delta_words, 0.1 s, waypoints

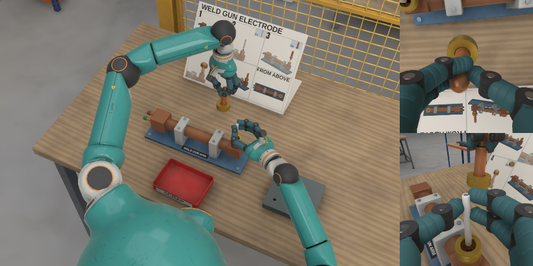R 86 1172 934, -53 11 84, 85 0 53, 3, tips 0 -10 145, 12 9 146, -12 10 146. L 40 1126 1048, 0 100 -1, -82 0 58, 2, tips 0 9 144, 12 -2 143, -12 -19 148. Base. Camera 1356, -2 79 62, 100 3 0

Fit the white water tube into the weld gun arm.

R down 13 close 2t500512494i500491496m500491496 L up 1 tipaway 0 close 2t500486493i500493503m500528486 B500500500
